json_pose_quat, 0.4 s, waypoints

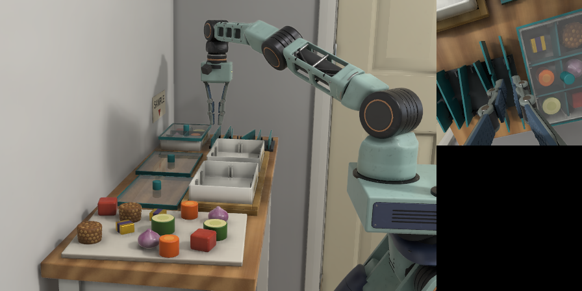R 462 -532 94, 0 1 -100, 100 -7 0, 13. Base. Camera 333 1314 459, 6 -97 -24, -100 -7 1
{"arm": {"position": [0.462, -0.532, 0.094], "rotation": [0.006, -0.730, -0.683, -0.003], "gripper": 0.013}, "base": [0.000, 0.000, 0.000]}

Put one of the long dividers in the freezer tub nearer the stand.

{"arm": {"position": [0.465, -0.533, 0.048], "rotation": [0.000, -0.732, -0.681, -0.005]}}
